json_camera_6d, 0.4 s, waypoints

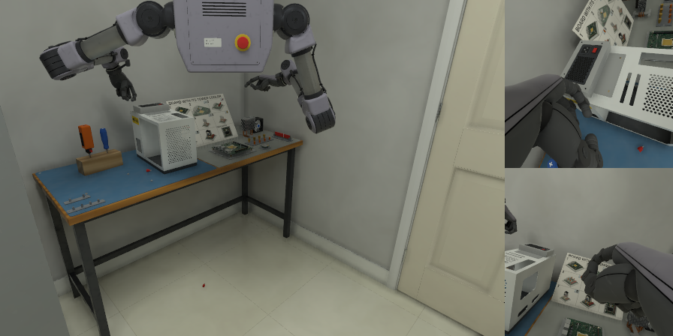R 10 -352 1482, -62 70 37, -53 -71 47, 0, tips 33 78 95, 26 110 121, 5 40 64, -11 38 58, -27 36 55. L -569 -306 1443, 17 98 11, -3 11 -99, 13, tips 16 -26 108, 23 -65 109, 5 -44 73, -11 -40 65, -27 -38 59. Base. Camera 1353, 1 -92 -38
{"right": {"position": [0.010, -0.352, 1.482], "rotation": [-0.588, -0.097, -0.803, -0.526, -0.709, 0.470], "gripper": 0.000, "thumb": [0.033, 0.078, 0.095], "index": [0.026, 0.110, 0.121], "middle": [0.005, 0.040, 0.064], "ring": [-0.011, 0.038, 0.058], "little": [-0.027, 0.036, 0.055]}, "left": {"position": [-0.569, -0.306, 1.443], "rotation": [0.985, -0.165, -0.048, -0.029, 0.113, -0.993], "gripper": 0.013, "thumb": [0.016, -0.026, 0.108], "index": [0.023, -0.065, 0.109], "middle": [0.005, -0.044, 0.073], "ring": [-0.011, -0.040, 0.065], "little": [-0.027, -0.038, 0.059]}, "base": [0.000, 0.000, 0.000]}

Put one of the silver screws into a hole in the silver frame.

{"right": {"position": [0.010, -0.353, 1.482], "rotation": [-0.589, -0.096, -0.802, -0.526, -0.709, 0.471], "gripper": 0.000, "thumb": [0.033, 0.078, 0.095], "index": [0.026, 0.110, 0.121], "middle": [0.005, 0.040, 0.064], "ring": [-0.011, 0.038, 0.058], "little": [-0.027, 0.035, 0.055]}, "left": {"position": [-0.586, -0.193, 1.431], "rotation": [0.950, -0.236, -0.205, -0.169, 0.164, -0.972], "gripper": 0.008, "thumb": [0.016, -0.031, 0.109], "index": [0.023, -0.063, 0.110], "middle": [0.005, -0.044, 0.075], "ring": [-0.011, -0.040, 0.067], "little": [-0.027, -0.038, 0.060]}, "base": [0.000, 0.000, 0.000]}
